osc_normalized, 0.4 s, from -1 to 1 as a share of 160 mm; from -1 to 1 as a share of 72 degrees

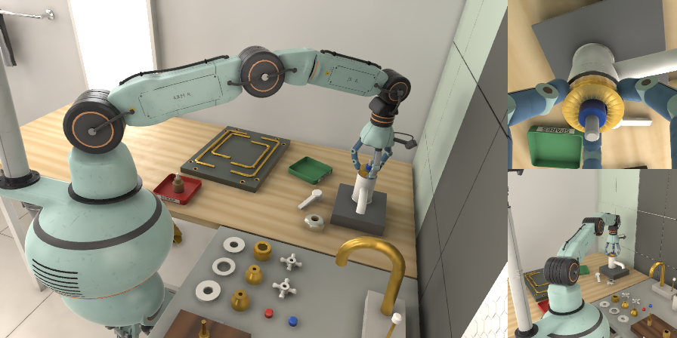R 333 -617 151, 1 0 -100, -65 76 -1, 46, tips 0 -30 146, 27 16 146, -27 15 146. Base. Camera -609 -526 696, 81 22 -54, 29 -96 4

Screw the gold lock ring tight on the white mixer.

[0.000, 0.000, -0.005, -0.001, 0.000, 0.060, 0.19, 0.000, -0.095, 0.018, 0.101, 0.058, 0.025, -0.107, 0.063, 0.026, 0.000, 0.000, 0.000]
